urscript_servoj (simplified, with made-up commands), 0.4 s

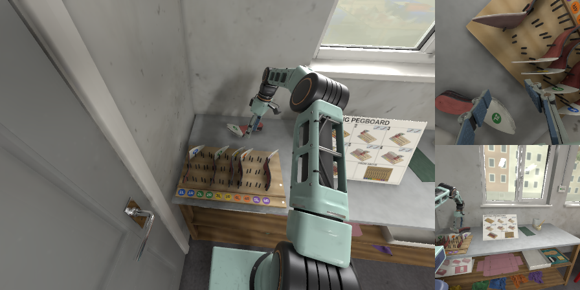R joints 10 65 22 54 -11 70 -57, 662 37 131, -11 16 -98, -87 46 18, 74. Torso joints 409. Base. Head 6 49. Camera -2 143 762, 66 7 -75, 10 -99 0
servoj([0.1810, 1.1341, 0.3825, 0.9406, -0.1904, 1.2215, -0.9961])
rq_move(118)
set_torso([0.409])
set_base([0.000, 0.000, 0.0000])
set_head([0.1012, 0.8516])

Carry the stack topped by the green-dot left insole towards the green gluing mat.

servoj([0.0814, 1.1304, 0.2344, 0.9001, -0.1455, 1.1460, -0.4768])
set_head([0.0982, 0.8502])
